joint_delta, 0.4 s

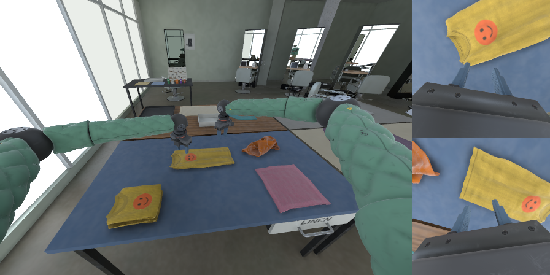R joints 96 35 -108 80 -82 77 8, 922 -216 959, -2 0 -100, -58 82 1, 50. L joints 88 32 -95 102 75 -80 36, 810 48 958, 20 0 -98, -57 -82 -11, 50. Torso joints 695. Base. Head -7 33. Camera 154 -12 1473, 83 -10 -55, -12 -99 0

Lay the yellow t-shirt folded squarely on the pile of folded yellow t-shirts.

R481420502415525521643500 L481446509460499487665500 T501
